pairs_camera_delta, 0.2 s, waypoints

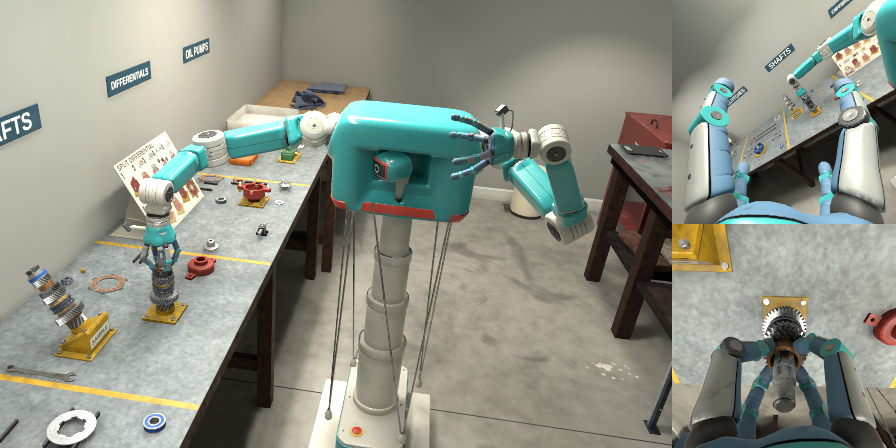R -471 112 1554, -7 90 43, 78 -22 58, 29, tips 0 -22 121, 22 0 121, 0 21 121, -21 0 121. L 273 -173 1309, -99 2 15, 12 -53 84, 126, tips 0 73 123, 73 0 123, 0 -73 123, -73 0 123. Base. Camera 957, 6 -90 -43

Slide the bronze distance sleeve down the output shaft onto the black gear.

R: position x=+0 y=+1 z=+0 rotation rx=-0.1 ry=+0.0 rz=+0.0 grip=-15 thumb thumb_x=+0 thumb_y=+9 thumb_z=-4 index index_x=-13 index_y=+1 index_z=-5 middle middle_x=+0 middle_y=-14 middle_z=-6 ring ring_x=+13 ring_y=+1 ring_z=-6 | L: position x=+0 y=+0 z=+0 | base forward=+0 left=+0 turn_left=+0.0
